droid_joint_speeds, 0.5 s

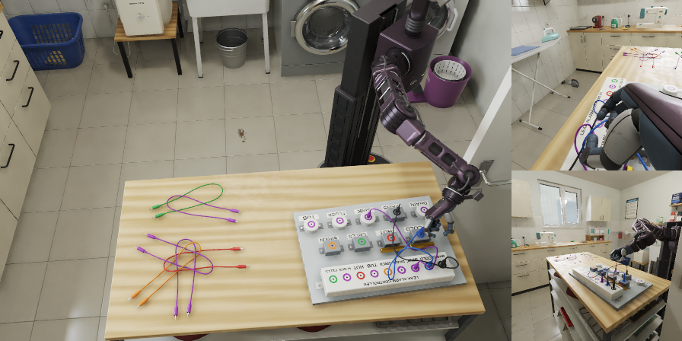R joints 116 50 -137 70 60 -81 164, 574 -528 186, 56 -40 -73, -59 -81 -1, 13, tips 14 22 90, 14 57 92, 5 37 63, -8 34 55, -18 33 50. Torso joints 673. Base. Camera 726 -1378 1427, -46 40 -79, 68 73 -3

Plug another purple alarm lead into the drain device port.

[0.37, 1.00, 0.17, 0.75, -0.61, 0.02, -0.73, 0.84, 0.000, 0.000, 0.000, 0.000, 0.000, 0.000, 0.000, 0.000, 0.000, 0.000, 0.000, 0.000, 0.000, 0.000, 0.000, -0.002, 0.000, 0.000, 0.000]
